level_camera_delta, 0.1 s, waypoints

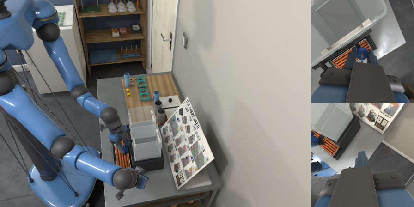R -26 994 537, 31 82 48, 84 0 -54, 0. L -130 1029 722, 27 95 -16, -51 0 -86, 34. Base. Camera 1194, 2 70 72, 100 -3 0

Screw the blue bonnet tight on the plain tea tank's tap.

R500499500500500500501 L500501500500518500510 B500501500
